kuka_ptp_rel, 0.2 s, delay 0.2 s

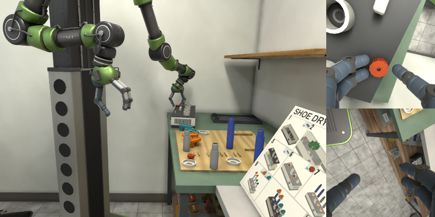R joints -1 -46 139 0 -111 1, 199 -218 239, 37 0 -93, 93 0 37, 60, tips 0 -39 145, 12 38 146, -12 38 146. L joints 73 21 54 -28 -104 -44, 165 660 95, 0 1 -100, -89 -46 0, 33, tips 0 26 146, 12 -25 146, -12 -25 147. Torso joints 839. Base. Camera 585 -866 396, -32 93 -21, 94 33 1

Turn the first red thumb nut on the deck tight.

R: PTP_REL {A1 0.05, A2 0.02, A3 -0.01, A4 -0.01, A5 -0.01, A6 -0.06}
R: GRIP(60.0)
L: PTP_REL {A1 2.84, A2 0.82, A3 -1.49, A4 13.51, A5 -0.84, A6 20.47}
L: GRIP(32.7)
